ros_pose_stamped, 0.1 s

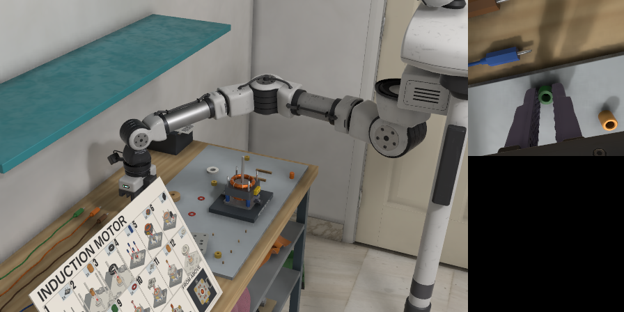R 839 182 848, 0 1 -100, -1 -100 -1, 15. Base. Camera 102 1380 1733, 33 -83 -46, -93 -38 2
pose: {position: {x: 0.8393, y: 0.1825, z: 0.8477}, orientation: {x: -1.000, y: 0.005, z: -0.001, w: 0.006}}
gripper: {position: 0.0149}
base: {forward: 0.0000, left: 0.0000, turn_left: 0.000}

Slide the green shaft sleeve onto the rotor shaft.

pose: {position: {x: 0.8383, y: 0.1821, z: 0.8577}, orientation: {x: -1.000, y: 0.005, z: -0.001, w: 0.006}}
gripper: {position: 0.0108}
base: {forward: -0.0001, left: 0.0001, turn_left: 0.000}
